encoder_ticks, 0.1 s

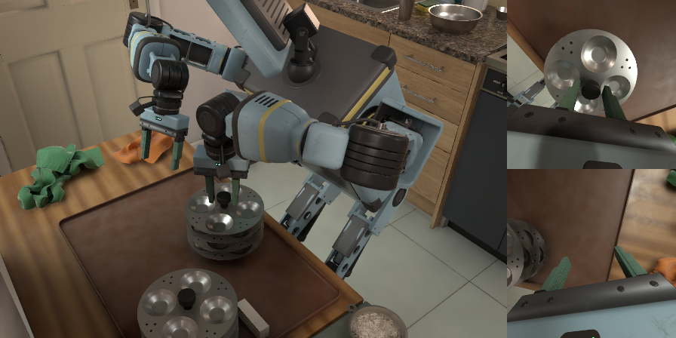R joints 151 43 -98 123 -85 79 59, 475 -142 125, 32 11 -94, 35 -94 1, 82. L joints 154 27 -102 108 -63 84 120, 446 82 130, 0 -1 -100, 68 -73 1, 41. Torso joints 307. Base. Camera 911 746 796, -52 -62 -59, -77 64 0
3763,2540,933,3443,1085,2945,2720,82,3800,2354,892,3276,1326,3009,3415,41,307,0,0,2048

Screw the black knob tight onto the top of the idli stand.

3763,2540,933,3443,1085,2945,2720,82,3801,2354,891,3276,1327,3008,3424,41,307,0,0,2048
